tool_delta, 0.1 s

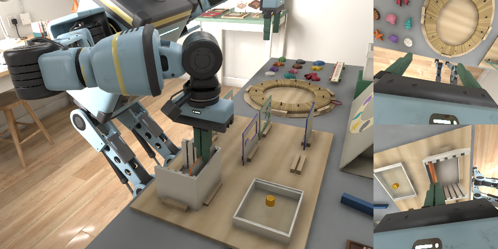R 17 363 538, 0 100 0, -88 -1 48, 2. L 294 263 1147, 0 100 0, -48 0 -88, 110. Base. Camera 474, -2 48 88, 100 5 0

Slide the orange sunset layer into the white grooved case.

R500500504500500500498 L500500500
